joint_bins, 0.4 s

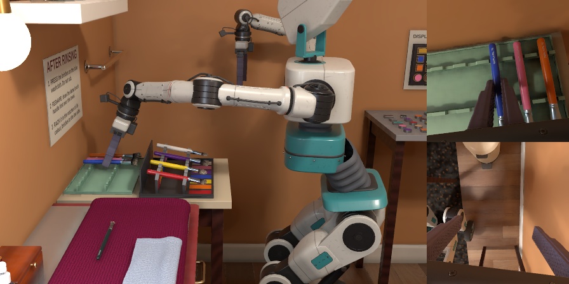R joints 0 113 23 107 -61 103 -154, 339 -414 214, 0 0 -100, 0 -100 0, 128. L joints 98 18 -107 54 -93 67 -131, 707 186 32, 39 7 -92, 18 -98 0, 13. Torso joints 204. Base. Camera 94 1713 580, 16 -95 -28, -99 -17 1

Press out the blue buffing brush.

127 129 128 128 129 128 128 255 154 140 127 141 139 145 126 0 128 128 128 128
